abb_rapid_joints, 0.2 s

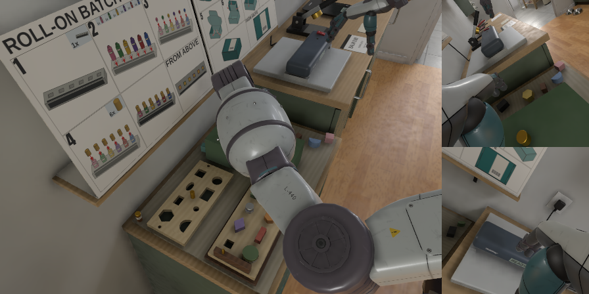R joints 94 74 -94 121 45 -56 63, 631 -346 283, 4 0 -100, 100 -2 4, 119, tips 21 -14 152, 30 130 154, 6 130 155. L joints 64 33 -57 82 82 -66 -47, 725 73 152, 0 0 -100, -16 99 0, 119, tips 21 44 130, 30 -160 131, 6 -159 132. Torso joints 534. Camera 357 695 783, 45 -55 -70, -79 -62 -2
T_ROB_R: MoveAbsJ [93.5,74.4,-94.4,121.1,44.8,-56.0,62.8], vmax, fine, tool0;
T_ROB_R: g_MoveTo 119.0;
T_ROB_R: Set_thumb [21.3,-13.6,151.9];
T_ROB_R: Set_index [29.9,129.6,153.6];
T_ROB_R: Set_middle [5.8,130.3,154.5];
T_ROB_L: MoveAbsJ [64.1,32.6,-56.6,82.4,82.0,-66.2,-46.7], vmax, fine, tool0;
T_ROB_L: g_MoveTo 119.0;
T_ROB_L: Set_thumb [21.2,44.2,130.4];
T_ROB_L: Set_index [29.9,-159.7,130.6];
T_ROB_L: Set_middle [5.6,-159.1,132.5];
Set_torso [534.5];

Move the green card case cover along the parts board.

T_ROB_R: Set_thumb [21.2,-13.5,151.9];
T_ROB_R: Set_index [30.0,129.5,153.6];
T_ROB_R: Set_middle [5.7,130.2,154.5];
T_ROB_L: MoveAbsJ [63.7,32.4,-56.7,81.8,81.8,-65.8,-47.3], vmax, fine, tool0;
T_ROB_L: Set_thumb [21.2,40.7,132.9];
T_ROB_L: Set_index [29.9,-156.2,134.1];
T_ROB_L: Set_middle [5.6,-155.9,136.1];
